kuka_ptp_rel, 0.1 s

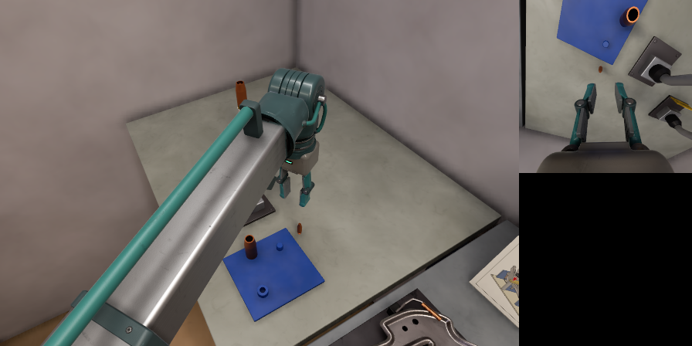R joints 86 94 246 246 0 -94 5, 122 -947 125, 0 0 -100, 100 -2 0, 32. Torso joints 680. Base. Camera -78 -559 623, 42 -57 -71, -84 -53 -7

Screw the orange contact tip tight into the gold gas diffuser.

PTP_REL {A1 0.08, A2 -0.87, A3 -0.5, A4 -0.5, A5 -0.03, A6 0.92, A7 -10.61}
GRIP(28.5)
